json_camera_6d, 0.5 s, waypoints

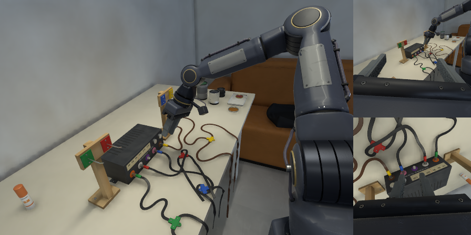R -31 52 711, -38 84 39, -54 14 -83, 31. L 28 185 30, -29 -38 88, 95 -1 31, 110. Camera 1315, -8 -87 -49
{"right": {"position": [-0.031, 0.052, 0.711], "rotation": [0.748, 0.527, -0.402, -0.542, 0.136, -0.829], "gripper": 0.031}, "left": {"position": [0.028, 0.185, 0.030], "rotation": [0.113, -0.925, -0.363, 0.950, -0.006, 0.313], "gripper": 0.110}}

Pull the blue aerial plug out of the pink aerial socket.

{"right": {"position": [-0.051, 0.096, 0.761], "rotation": [0.842, 0.503, -0.197, -0.455, 0.462, -0.761], "gripper": 0.031}, "left": {"position": [0.027, 0.185, 0.030], "rotation": [0.114, -0.924, -0.364, 0.950, -0.006, 0.313], "gripper": 0.110}}
